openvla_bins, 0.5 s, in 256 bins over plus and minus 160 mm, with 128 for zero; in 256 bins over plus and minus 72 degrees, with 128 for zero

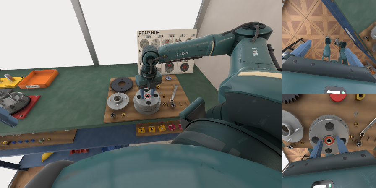R 34 2 540, 0 69 73, 93 -26 25, 45. L -353 91 221, 0 69 73, 79 -45 42, 110. Base. Head -38 47. Camera 484, 0 -69 -73

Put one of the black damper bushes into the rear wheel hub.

176 121 109 128 128 128 81 128 128 128 128 128 128 255 128 128 128 128 128
